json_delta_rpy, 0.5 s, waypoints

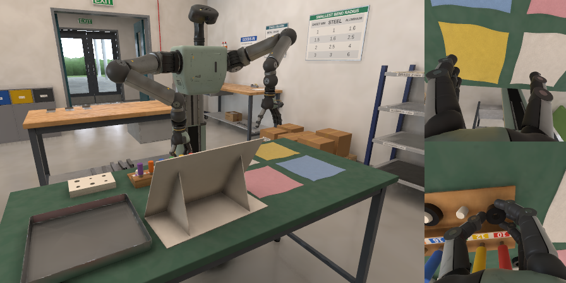R 331 -261 51, -1 5 -100, 1 100 5, 33, tips 0 -25 144, 23 7 147, 0 26 146, -23 13 147. L 427 228 195, 0 0 -100, 0 -100 0, 126, tips 0 76 145, 23 -74 147, 0 -74 147, -23 -74 147. Base. Camera 1500 -772 537, -82 49 -30, 51 86 0

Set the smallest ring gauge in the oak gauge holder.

{"right": {"position": {"x": -0.5, "y": 0.1, "z": -8.1}, "grip": 0.15, "thumb": {"thumb_x": 0.0, "thumb_y": 9.8, "thumb_z": -2.9}, "index": {"index_x": 0.0, "index_y": -1.9, "index_z": -0.6}, "middle": {"middle_x": 0.0, "middle_y": -7.8, "middle_z": -2.4}, "ring": {"ring_x": 0.0, "ring_y": -5.3, "ring_z": -1.4}}, "left": {"position": {"x": -0.2, "y": 0.2, "z": 0.0}}, "base": {"forward": -0.1, "left": 0.0, "turn_left": 0.0}}
